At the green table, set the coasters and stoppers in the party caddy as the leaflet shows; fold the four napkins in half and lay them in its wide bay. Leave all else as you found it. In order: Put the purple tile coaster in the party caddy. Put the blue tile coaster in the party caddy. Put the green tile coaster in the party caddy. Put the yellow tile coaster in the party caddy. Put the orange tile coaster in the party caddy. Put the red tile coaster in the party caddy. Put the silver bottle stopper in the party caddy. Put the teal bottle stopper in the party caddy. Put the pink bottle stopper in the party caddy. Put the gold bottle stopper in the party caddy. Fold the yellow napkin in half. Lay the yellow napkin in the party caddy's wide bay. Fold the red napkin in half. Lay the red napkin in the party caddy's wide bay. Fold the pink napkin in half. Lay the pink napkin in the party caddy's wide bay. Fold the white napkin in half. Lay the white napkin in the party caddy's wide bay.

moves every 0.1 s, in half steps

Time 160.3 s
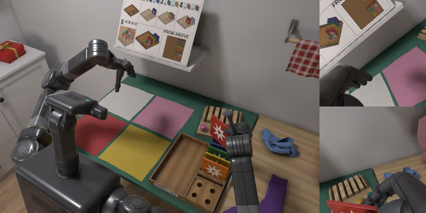C543 R559682409466569563588500548002t515538624i523555625m507555625r490542556l478541551e549686299 L458664468500600500448500414096t515512623i521394624m504394625r487393622l472396602e383661466

R481494438502466501500
R482494439502468501500e455440426
R483494441504468502500e457452440
R482494443504468502500e463470452
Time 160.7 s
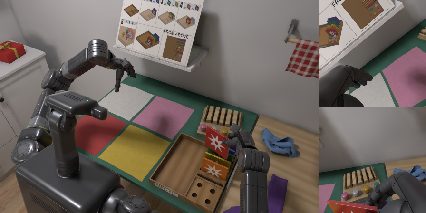C543 R555681398453569556577500564002t515538624i523555625m507555625r490542556l478541551e540674283 L458664468500600500448500414096t515512623i521394624m504394625r487393622l472396602e383661466

R482494445504470502500
R482496445504470502500
R484504450503472499500
R487514461503476499500
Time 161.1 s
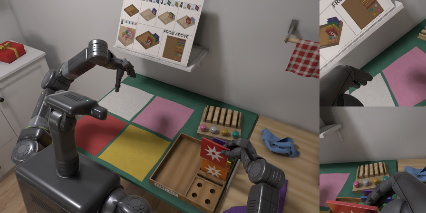C543 R552682386442567546560498580002t515538624i523555625m507555625r490542556l478541551e534671276 L458664468500600500448500414096t515512623i521394624m504394625r487393622l472396602e383661466

R490526473502482501500
R494536484
R499546493500494500500
R501550498
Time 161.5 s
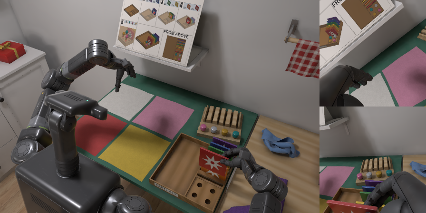C543 R551691383439567542554498584002t515538624i523555625m507555625r490542556l478541551e532671273 L458664468500600500448500414096t515512623i521394624m504394625r487393622l472396602e383661466

R504548502
R502546501
R501540503
R499534502
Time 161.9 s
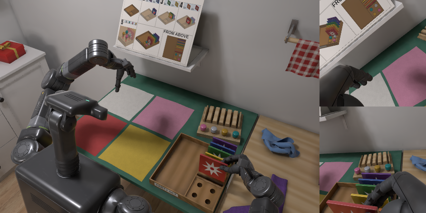C543 R552700383438567542554498584002t515538624i523555625m507555625r490542556l478541551e532671274 L458664468500600500448500414096t515512623i521394624m504394625r487393622l472396602e383661466

R500522500
R500512500
R498504499
hold
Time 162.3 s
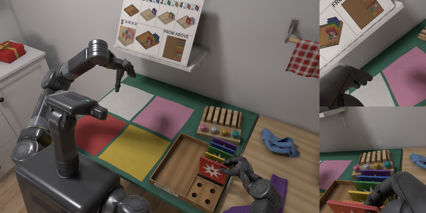C543 R553703383438567542554498584002t515538624i523555625m507555625r490542556l478541551e533672274 L458664468500600500448500414096t515512623i521394624m504394625r487393622l472396602e383661466

hold
hold
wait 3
R497496501
hold
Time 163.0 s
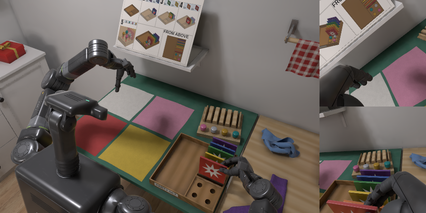C543 R553703384439567542554498584002t515538624i523555625m507555625r490542556l478541551e533672274 L458664468500600500448500414096t515512623i521394624m504394625r487393622l472396602e383661466

hold
hold
R496498500498500499500
R495500502497500496500
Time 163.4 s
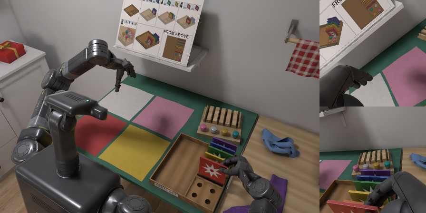C543 R552704384439568541554498584002t515538624i523555625m507555625r490542556l478541551e533672274 L458664468500600500448500414096t515512623i521394624m504394625r487393622l472396602e383661466

R494504504494498493500
R493506506495498491500
R491506505497498492500
R492506503498498495500
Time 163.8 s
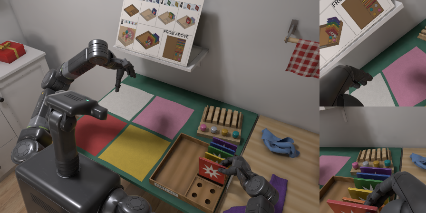C543 R552706385442572538553498585002t515538624i523555625m507555625r490542556l478541551e533671275 L458664468500600500448500414096t515512623i521394624m504394625r487393622l472396602e383661466

R496508500
R498510499500500500500
R498508499501500503500
R496504500
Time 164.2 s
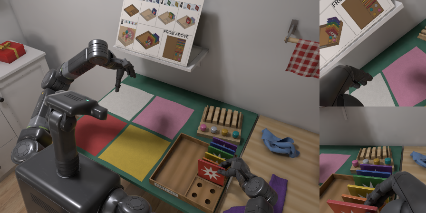C543 R552708385442572538553498585002t515538624i523555625m507555625r490542556l478541551e534672275 L458664468500600500448500414096t515512623i521394624m504394625r487393622l472396602e383661466

R495502502503500504500
R493502501
R497502501503500504500
R501504498504500506500t501514495i499493497m499492496r500501499
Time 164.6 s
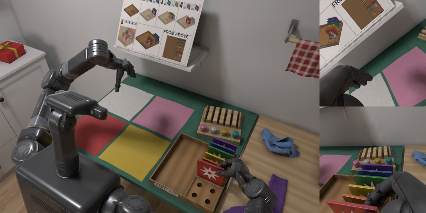C543 R551709385440570539553498585002t515538624i523555625m507555625r490542556l478541551e534672275 L458664468500600500448500414096t515512623i521394624m504394625r487393622l472396602e383661466

R502506496504502506500
R503506495504500506500
R503506495504500506500
R504508497504500506500
